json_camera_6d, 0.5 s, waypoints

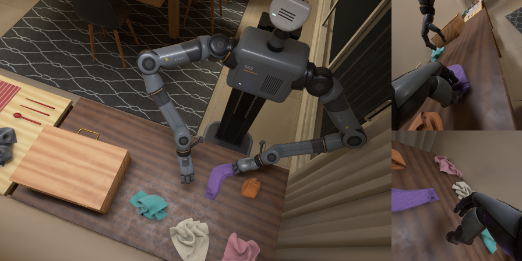R -38 210 1210, -8 47 88, 17 88 -45, 52, tips 17 13 124, 27 81 125, 6 81 125, -16 81 121. L 227 205 1324, -23 47 85, 95 -9 31, 0, tips 18 -39 122, 25 -58 122, 6 -52 126, -13 -52 121. Base. Camera 2074, 8 -45 -89
{"right": {"position": [-0.038, 0.210, 1.210], "rotation": [0.982, -0.118, 0.148, 0.173, 0.875, -0.451], "gripper": 0.052, "thumb": [0.017, 0.013, 0.124], "index": [0.027, 0.081, 0.125], "middle": [0.006, 0.081, 0.125], "ring": [-0.016, 0.081, 0.121]}, "left": {"position": [0.227, 0.205, 1.324], "rotation": [-0.215, -0.880, 0.423, 0.948, -0.085, 0.306], "gripper": 0.000, "thumb": [0.018, -0.039, 0.122], "index": [0.025, -0.058, 0.122], "middle": [0.006, -0.052, 0.126], "ring": [-0.013, -0.052, 0.121]}, "base": [0.000, 0.000, 0.000]}

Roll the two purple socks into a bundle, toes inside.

{"right": {"position": [-0.038, 0.210, 1.210], "rotation": [0.982, -0.118, 0.148, 0.173, 0.875, -0.451], "gripper": 0.052, "thumb": [0.017, 0.013, 0.124], "index": [0.027, 0.081, 0.125], "middle": [0.006, 0.081, 0.125], "ring": [-0.016, 0.081, 0.121]}, "left": {"position": [0.218, 0.195, 1.300], "rotation": [-0.216, -0.880, 0.422, 0.967, -0.135, 0.214], "gripper": 0.000, "thumb": [0.021, -0.065, 0.110], "index": [0.023, -0.045, 0.119], "middle": [0.006, -0.038, 0.119], "ring": [-0.013, -0.049, 0.121]}, "base": [0.000, 0.000, 0.000]}
